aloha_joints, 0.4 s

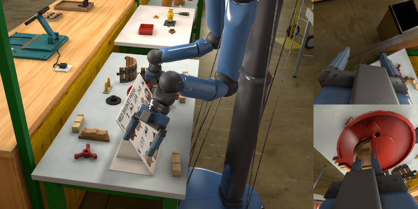R joints -8 -16 100 -14 -90 -67, 310 -239 865, -6 -25 -97, 97 -26 1, 31. L joints 36 -2 119 0 -80 8, 449 483 1076, 48 35 -80, 67 -73 8, 94. Torso joints 845. Base. Camera 509 1342 1761, -11 -84 -53, -99 11 3
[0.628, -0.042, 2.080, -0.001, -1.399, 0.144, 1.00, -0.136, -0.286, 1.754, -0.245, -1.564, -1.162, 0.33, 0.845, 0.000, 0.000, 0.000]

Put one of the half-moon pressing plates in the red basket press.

[0.628, -0.042, 2.080, 0.000, -1.398, 0.144, 1.00, -0.135, -0.279, 1.722, -0.244, -1.541, -1.157, 0.48, 0.845, 0.000, 0.000, 0.000]
